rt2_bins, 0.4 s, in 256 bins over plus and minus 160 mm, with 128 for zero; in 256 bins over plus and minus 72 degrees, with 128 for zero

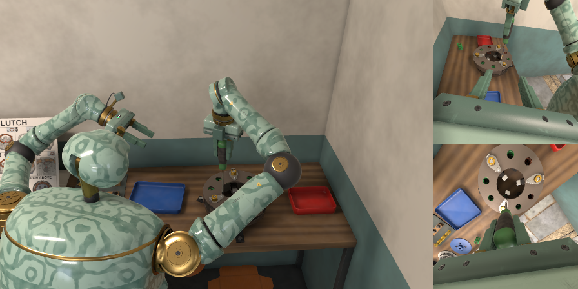R 503 -238 270, 1 -1 -100, -15 -99 1, 29. L 488 11 286, 1 -91 -42, -100 0 -1, 52. Base. Camera -514 -491 991, 81 22 -55, 27 -96 2

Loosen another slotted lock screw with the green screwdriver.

0 128 128 127 129 128 59 211 128 128 128 128 128 128 134 128 128 128
